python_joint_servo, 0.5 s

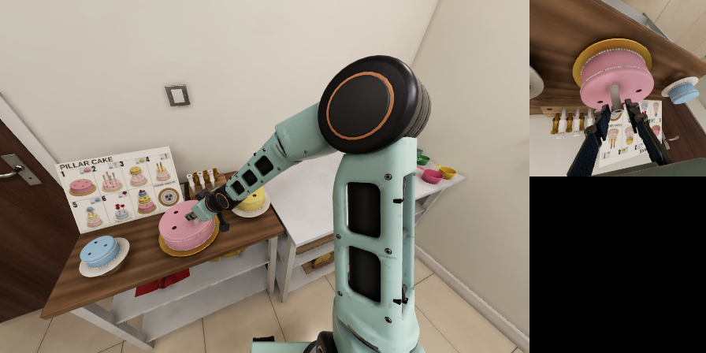R joints 3 26 44 124 -22 -7 -6, 452 397 149, 38 63 -68, -86 51 0, 34. Torso joints 279. Base. Camera 7 135 650, 80 0 -60, 0 -100 0
arm.servo_j([0.051, 0.447, 0.765, 2.173, -0.381, -0.130, -0.098])
arm.gripper.move(0.034)
torso.move(0.279)
base.move(0.000, 0.000, 0.000)

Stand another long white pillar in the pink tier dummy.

arm.servo_j([0.170, 0.419, 0.874, 2.200, -0.412, -0.101, -0.078])
